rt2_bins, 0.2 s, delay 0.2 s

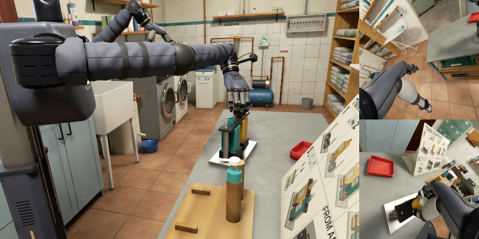R 628 -32 153, 1 -1 -100, -2 -100 1, 26, tips 14 27 124, 21 68 125, 3 68 125, -13 63 122, -27 65 110. L 417 447 346, 0 0 -100, -100 0 0, 96, tips 15 12 123, 21 -106 124, 4 -106 125, -13 -107 122, -28 -104 102. Base. Camera 250 -839 425, 18 93 -32, 98 -21 -5

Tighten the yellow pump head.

0 128 129 127 128 126 137 148 128 122 128 128 133 128 128 133 128 128 136 128 128 136 128 128 128 128 128 128 128 0 128 128 128 128 128 128 128 128 128 128 128 128 128 128 128 128 128 128
